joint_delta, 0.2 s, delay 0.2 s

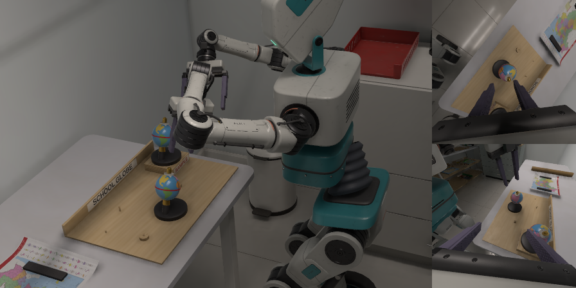R joints 69 35 -49 88 112 -90 132, 463 -50 976, -20 73 -65, 98 21 -7, 128. L joints 121 48 -99 122 -83 97 -154, 413 227 981, 26 18 -95, 67 67 32, 54. Torso joints 273. Base. Camera -430 1705 2018, 38 -77 -52, -92 -39 -8

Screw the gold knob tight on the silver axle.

R500500500501499500501500 L511544522549505483505536 B500500500
